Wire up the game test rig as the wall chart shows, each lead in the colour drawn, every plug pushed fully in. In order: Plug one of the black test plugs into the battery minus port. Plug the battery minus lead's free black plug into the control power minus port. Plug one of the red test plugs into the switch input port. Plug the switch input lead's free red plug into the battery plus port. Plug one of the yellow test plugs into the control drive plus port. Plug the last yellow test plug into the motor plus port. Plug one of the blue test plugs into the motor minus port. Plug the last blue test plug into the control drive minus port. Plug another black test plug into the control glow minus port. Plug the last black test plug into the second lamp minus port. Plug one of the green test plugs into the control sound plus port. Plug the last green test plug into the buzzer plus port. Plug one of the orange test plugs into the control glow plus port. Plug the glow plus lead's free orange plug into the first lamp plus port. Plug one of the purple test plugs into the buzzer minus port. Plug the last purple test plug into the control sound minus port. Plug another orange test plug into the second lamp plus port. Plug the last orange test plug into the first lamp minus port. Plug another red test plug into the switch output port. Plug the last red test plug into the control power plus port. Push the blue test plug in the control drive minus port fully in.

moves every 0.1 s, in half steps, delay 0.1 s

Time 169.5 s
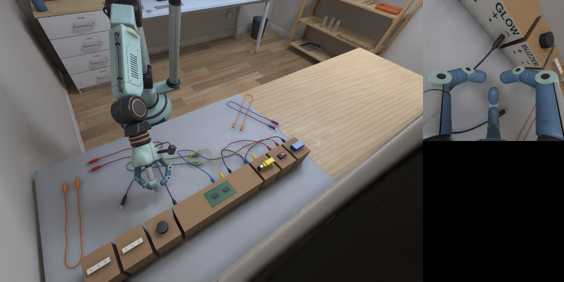C550 R464642320528578444430477432024t500479633i517510633m483510633e434555432

R408504512524552514500
R418512505518546515500
R439518497512534514500
R460520495508520510500
R481514495
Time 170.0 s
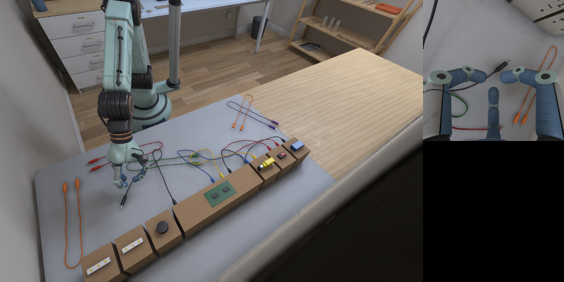C550 R441644323499589455410479461024t500479633i517510633m483510633e433555431

hold
hold
hold
R498522488500498500500
R496544477500494500500
